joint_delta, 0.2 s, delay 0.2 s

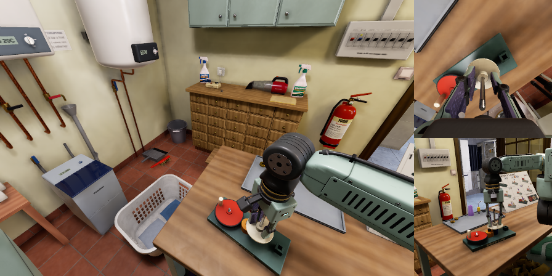R joints 73 108 -66 141 120 -90 116, 494 19 922, 0 0 -100, -69 -72 0, 32. Torso joints 607. Base. Camera 233 43 1354, 72 40 -57, 49 -87 0

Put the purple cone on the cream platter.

R503515522478525489485509
